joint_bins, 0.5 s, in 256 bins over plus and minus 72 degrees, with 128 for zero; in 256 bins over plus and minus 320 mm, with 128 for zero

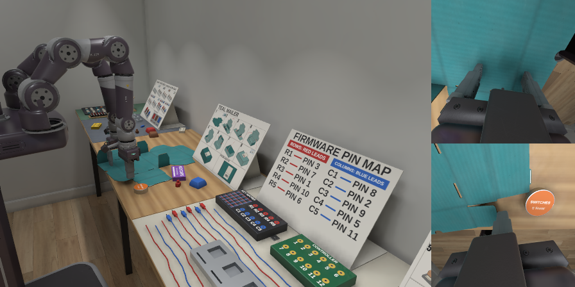R joints 1 37 39 108 1 -3 -2, 336 -192 845, 0 0 -100, 1 -100 0, 0. L joints -23 50 29 93 1 8 -68, 387 48 815, 0 0 -100, -100 0 0, 79. Torso joints 783. Base. Camera -109 -1305 1396, 59 73 -34, 78 -62 1

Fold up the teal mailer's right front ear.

125 137 127 123 128 124 130 0 128 128 128 128 128 128 128 217 128 128 128 128
